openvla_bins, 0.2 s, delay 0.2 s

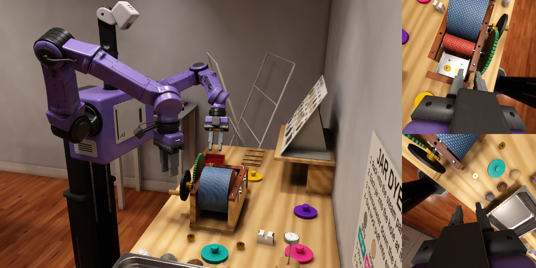R -94 107 1087, 1 95 32, 61 25 -75, 32. L 57 53 1423, -7 96 -26, -99 -4 13, 26. Base. Camera 695, 0 -95 -32

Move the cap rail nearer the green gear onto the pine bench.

128 127 127 128 128 128 86 128 129 128 128 128 128 71 128 128 128
